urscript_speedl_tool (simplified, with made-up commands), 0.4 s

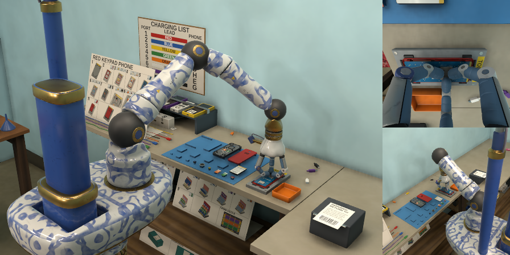R 284 819 1477, 1 100 0, 95 0 32, 9, tips 0 -13 132, 10 6 132, -10 6 132. Base. Camera 838, 0 39 92, 100 0 0

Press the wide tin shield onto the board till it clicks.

speedl(in_tool([0.002, 0.000, 0.020, 0.00, 0.00, 0.00]), a=5)
rq_move(240)
set_thumb([0.000, -0.005, 0.008])
set_index([0.013, 0.006, 0.013])
set_middle([-0.013, 0.009, 0.012])
set_base([0.000, 0.000, 0.000])
